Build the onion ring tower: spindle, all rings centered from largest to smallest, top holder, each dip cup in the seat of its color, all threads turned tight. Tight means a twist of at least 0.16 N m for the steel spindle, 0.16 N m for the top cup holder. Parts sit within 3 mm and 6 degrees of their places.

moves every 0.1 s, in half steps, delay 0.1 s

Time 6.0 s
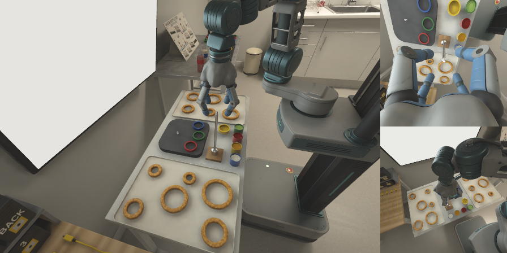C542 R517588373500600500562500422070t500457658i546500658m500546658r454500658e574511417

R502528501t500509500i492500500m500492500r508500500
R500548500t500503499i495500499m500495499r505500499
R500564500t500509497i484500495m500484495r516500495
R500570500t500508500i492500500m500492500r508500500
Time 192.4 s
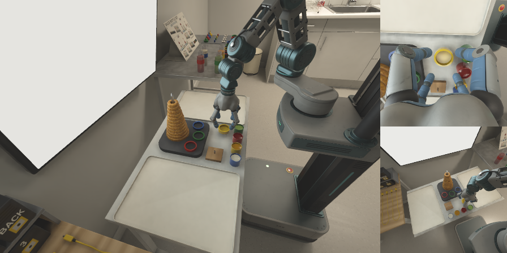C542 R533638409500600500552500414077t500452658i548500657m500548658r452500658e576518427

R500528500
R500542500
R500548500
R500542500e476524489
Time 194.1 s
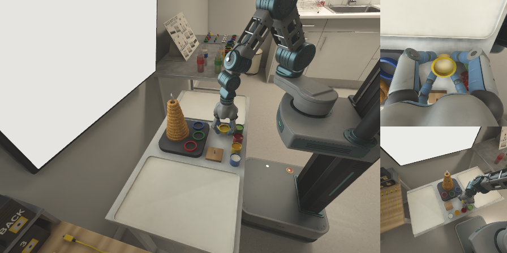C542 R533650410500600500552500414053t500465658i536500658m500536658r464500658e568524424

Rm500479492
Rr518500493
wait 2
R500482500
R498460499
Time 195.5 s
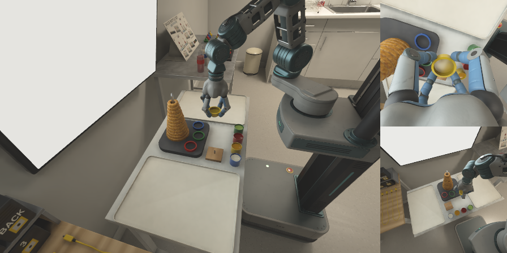C542 R518619409500600499574499433051t500465657i536500658m500536658r465500657e576515430

R434412495500462500500
R431412497500462500500
R429414496500462500500
R425420495500462500500
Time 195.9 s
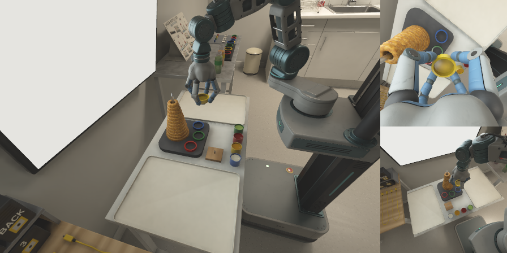C542 R504600408500600499590499457051t500465657i536500658m500536658r465500657e571515429

R420432493499462502500
R416444491501464503500
R418468492502466501500e423538479
R425488490500468500500e421538484
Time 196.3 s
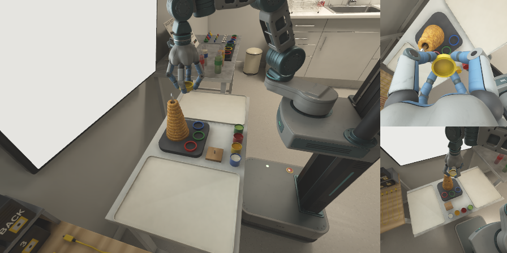C542 R488585407500600498598500483051t500465657i536500658m500536658r465500657e558519425

R441504494499476502500e437526486
R458508493499486502500e459520490
R478504496499494502500
Ri481501492r518501493
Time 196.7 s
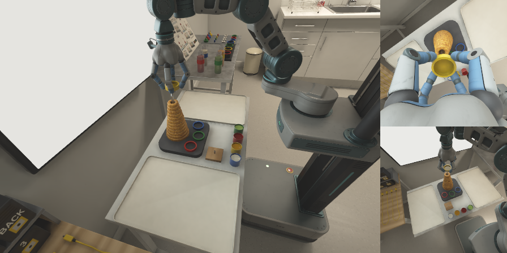C542 R475584405500600499600500501051t500465657i536500658m500536658r465500657e545525421

hold
hold
R501504498
R501508498
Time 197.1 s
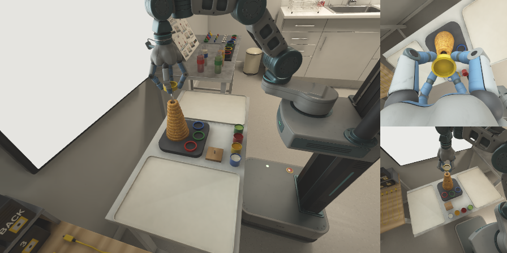C542 R474584405500600498600500501051t500465657i535500657m500536658r465500657e544525421

R503510499
R502510501e496518511
R500510500
R500510500
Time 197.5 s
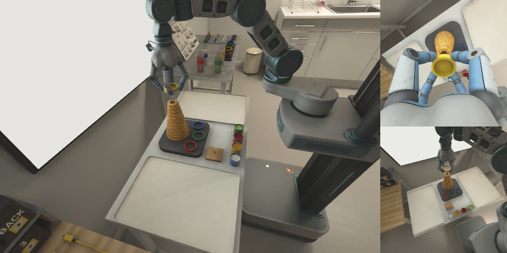C542 R474586405500600498600500501051t500465657i535500657m500536658r465500657e544528423

hold
hold
hold
R500506500t500511496i483501494m501481493r517501494
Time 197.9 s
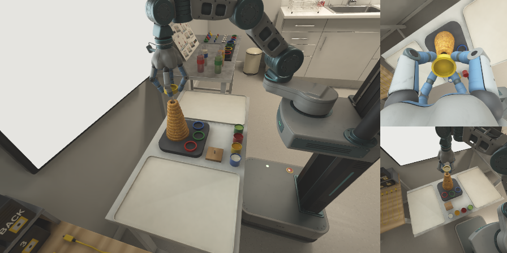C542 R474587405500600498600500501051t500465657i535500657m500536658r465500657e543529423

R500510500500506500500t500510496i485501494m501483494r515501494
R500506500501544498500t500509497i486501495m501484495r514501495
R500502500501584498500i487501495m501485495r513501495
R500502500501606498500t500508498i488501496m501486496r512501496
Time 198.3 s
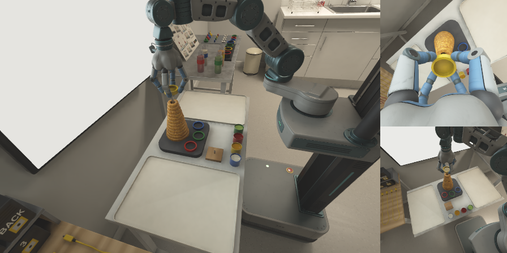C542 R474588405500600499598499480051t500465657i536500657m500536658r465500657e543530423

R500502500500610500500i488501496m501486496r511501496
R500502500500612500500i488501496r511501496
R500502500501612498500i488501497m501487496r511501497
R501502498499610497500t500508498i489501497m501487496r511501497
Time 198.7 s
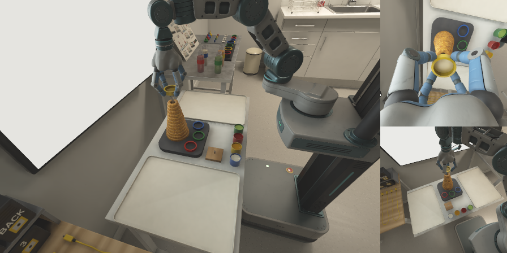C542 R474588405499600499554499416052t500465657i536500657m500536658r465500657e545526421

R501502498499610497500i489501497m501487496r511501497
R500502500501610498500i489501497m501487496r511501497
R500502500501610498500i489501497m501487496r511501497
R500502500499610497500t500507498i489501497m501488496r511501497
